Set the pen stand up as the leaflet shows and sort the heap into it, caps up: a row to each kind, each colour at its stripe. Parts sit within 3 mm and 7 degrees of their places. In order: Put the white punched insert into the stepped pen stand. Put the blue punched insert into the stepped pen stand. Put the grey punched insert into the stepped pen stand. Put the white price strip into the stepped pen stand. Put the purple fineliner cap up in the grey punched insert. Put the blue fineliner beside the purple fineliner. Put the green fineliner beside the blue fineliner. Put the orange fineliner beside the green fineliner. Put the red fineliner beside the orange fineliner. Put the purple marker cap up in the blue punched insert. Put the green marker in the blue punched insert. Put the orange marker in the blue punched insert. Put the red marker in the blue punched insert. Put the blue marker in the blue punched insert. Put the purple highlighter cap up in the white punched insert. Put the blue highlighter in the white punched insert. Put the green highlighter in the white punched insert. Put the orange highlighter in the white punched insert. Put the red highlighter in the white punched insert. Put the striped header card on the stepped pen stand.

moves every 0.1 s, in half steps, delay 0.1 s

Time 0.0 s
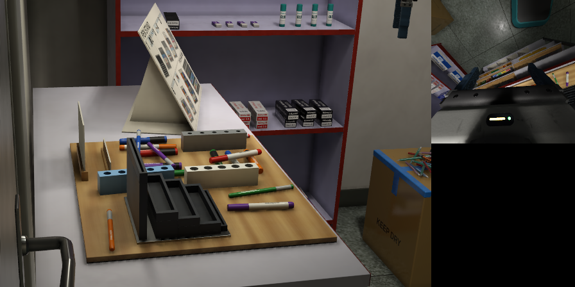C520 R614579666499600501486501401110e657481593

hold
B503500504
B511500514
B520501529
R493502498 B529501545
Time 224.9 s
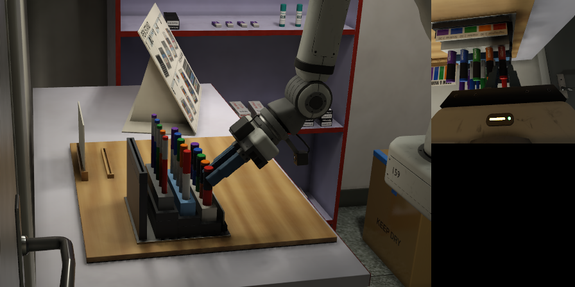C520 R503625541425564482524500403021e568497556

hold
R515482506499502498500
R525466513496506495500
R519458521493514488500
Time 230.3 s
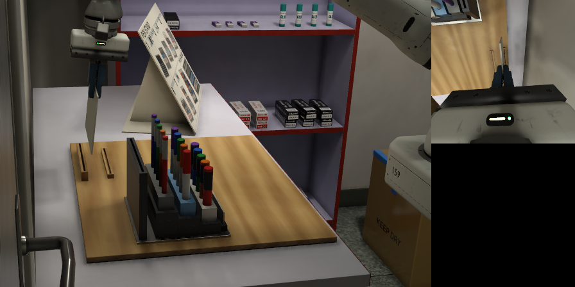C520 R446602590487599499404487475002e543522578

R551458425499500506500
R553460424499502506500
R553464421499500506500
R554466420499500506500
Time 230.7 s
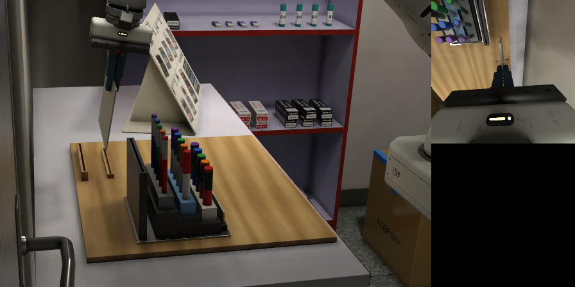C520 R458594573482598499405482476002e556506569

R554468420499500506500
R554472423499500506500
R554476423499500506500
R551484425499500506500
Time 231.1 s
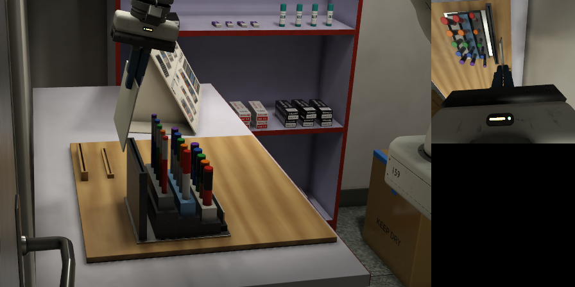C520 R470588555477597499406477476002e569496562

R544492433498500504500
R532506453
R519516473500500500500
R509514485
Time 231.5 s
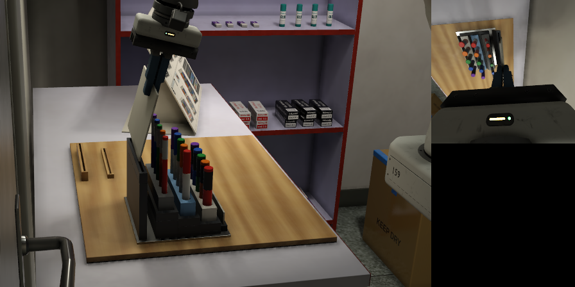C520 R477589544475597498406475476002e575492558

hold
hold
hold
R500508500
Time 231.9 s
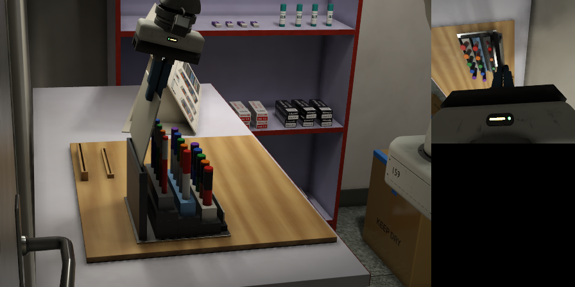C520 R477589544475597498406475476002e575492558

R501514502
R502512503
R504504502
R506502501500500497500
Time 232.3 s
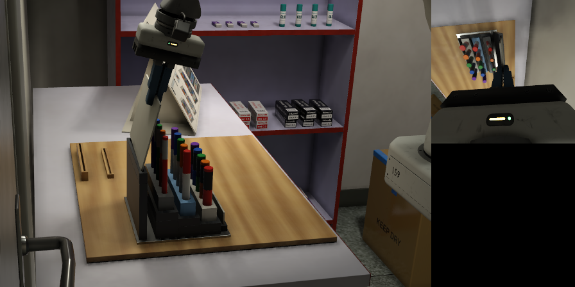C520 R478591544475597498406475476002e574493558

R502502499502500496500
R498502497503500490500
R494500495503500485500
R485502491505500481500
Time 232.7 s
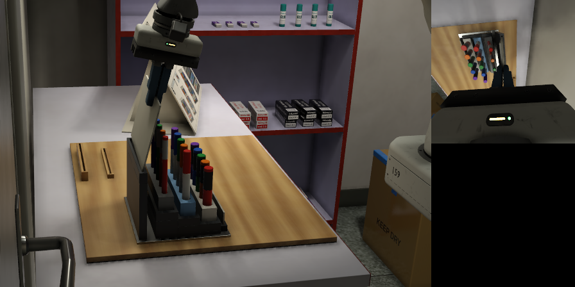C520 R477591543480598500405481476002e571495557

R480504490506500478500
R478508494503500478500
R480512497501500482500
R487518503497500490500
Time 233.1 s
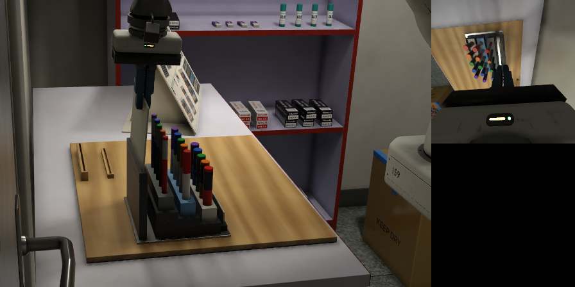C520 R472593542496600502403497476002e560503555

R492520506495500494500
R496514505
hold
hold
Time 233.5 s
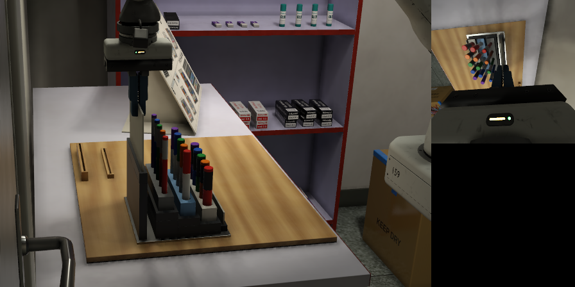C520 R471596543500600500403500476002e558505556

R500502500498500501527
hold
hold
hold
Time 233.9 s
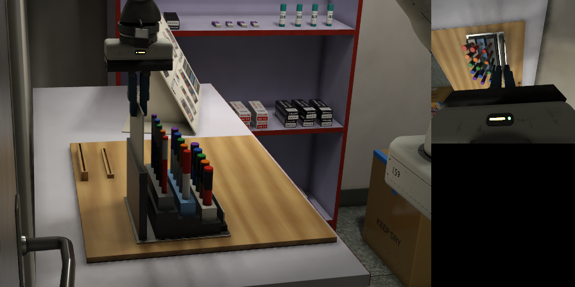C520 R471596543499600499403499476015e558505556

hold
hold
R500496500
R500480500
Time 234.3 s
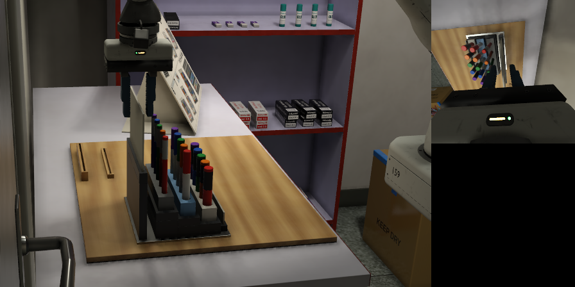C520 R471596543499600499403499476029e558505556

R503462500
R518446504
R538442506502500499540
R563454510502500499540
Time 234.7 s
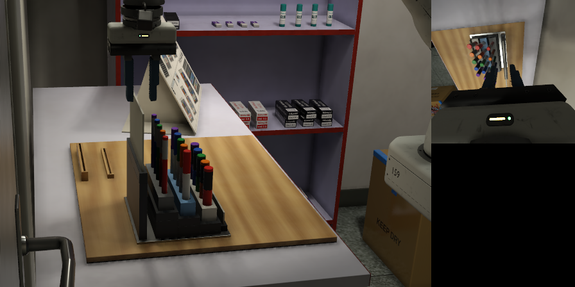C520 R475586544499600500403499476029e563500557

R583474512500500500540
R591488516500500500540
R593494516500500500532
R592498515
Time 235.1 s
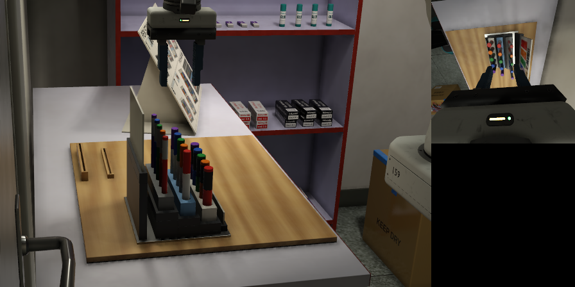C520 R492582546499600500403499476051e576492559

R589500514
R584498514
R575496513
R559494510
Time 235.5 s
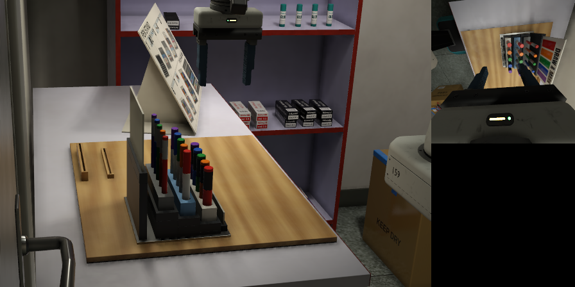C520 R513582549498600500403498476070e596483561

R540494507
R520496503
R506498501
hold
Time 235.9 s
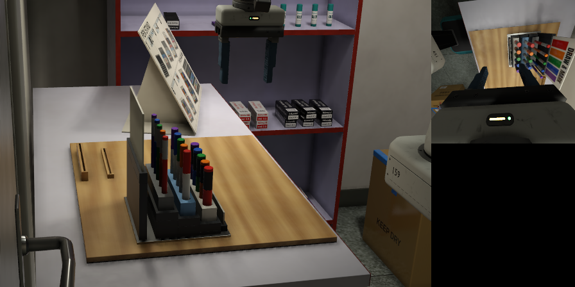C520 R518581550499600500403499476070e601481562

R500500500
hold
hold
hold
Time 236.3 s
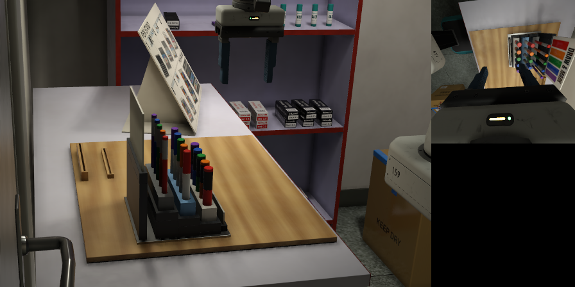C520 R518581550499600500403499476070e601481562

hold
hold
hold
hold
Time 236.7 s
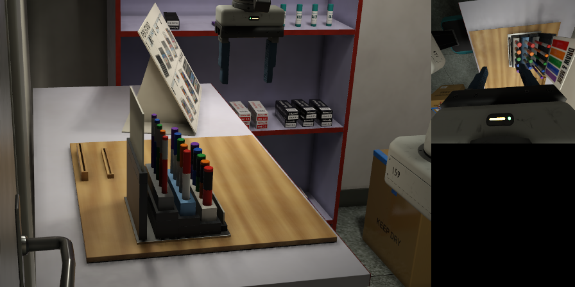C520 R518581550499600500403499476070e601481562

done
